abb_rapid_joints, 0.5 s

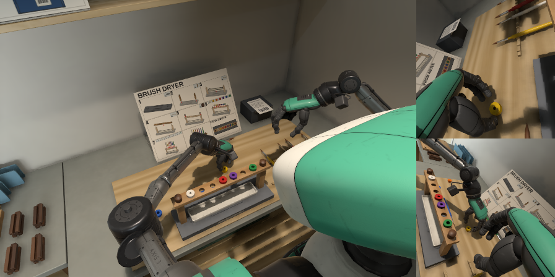R joints 31 60 -2 121 92 -79 -4, 438 -217 250, 0 24 -97, 72 68 17, 33, tips 15 23 124, 24 71 125, 6 71 125, -10 40 66, -21 39 60. L joints 81 18 -86 74 80 -48 -7, 565 -66 52, 1 0 -100, -48 87 0, 33, tips 15 -22 125, 24 -71 125, 6 -70 126, -10 -40 66, -21 -39 60. Torso joints 259. Base. Camera -1 247 763, 68 -30 -66, -44 -89 -5
T_ROB_R: MoveAbsJ [31.0,59.9,-1.7,120.7,92.1,-79.2,-3.6], vmax, fine, tool0;
T_ROB_R: g_MoveTo 33.2;
T_ROB_R: Set_thumb [14.7,22.6,124.0];
T_ROB_R: Set_index [24.1,70.8,125.4];
T_ROB_R: Set_middle [6.2,70.8,125.4];
T_ROB_R: Set_ring [-9.8,40.0,65.8];
T_ROB_R: Set_little [-21.4,38.8,59.5];
T_ROB_L: MoveAbsJ [80.7,18.3,-86.0,73.6,80.3,-48.0,-7.5], vmax, fine, tool0;
T_ROB_L: g_MoveTo 33.3;
T_ROB_L: Set_thumb [14.8,-22.3,124.9];
T_ROB_L: Set_index [24.0,-70.9,125.4];
T_ROB_L: Set_middle [6.5,-70.4,125.5];
T_ROB_L: Set_ring [-9.7,-39.9,66.0];
T_ROB_L: Set_little [-21.1,-39.0,59.7];
Set_torso [258.6];
Set_base [0.0,0.0,0.0];

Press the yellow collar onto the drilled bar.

T_ROB_R: g_MoveTo 32.9;
T_ROB_R: Set_thumb [14.5,22.6,124.1];
T_ROB_R: Set_index [24.1,70.5,125.4];
T_ROB_R: Set_middle [6.2,70.1,125.3];
T_ROB_R: Set_ring [-9.9,40.1,65.7];
T_ROB_R: Set_little [-21.3,38.8,59.5];
T_ROB_L: MoveAbsJ [79.4,17.7,-86.7,72.2,79.8,-46.3,-8.2], vmax, fine, tool0;
T_ROB_L: g_MoveTo 34.3;
T_ROB_L: Set_thumb [14.7,-22.3,125.0];
T_ROB_L: Set_index [23.9,-71.4,125.4];
T_ROB_L: Set_middle [6.5,-71.4,125.5];
T_ROB_L: Set_ring [-9.8,-39.8,66.0];
T_ROB_L: Set_little [-21.4,-39.5,59.3];
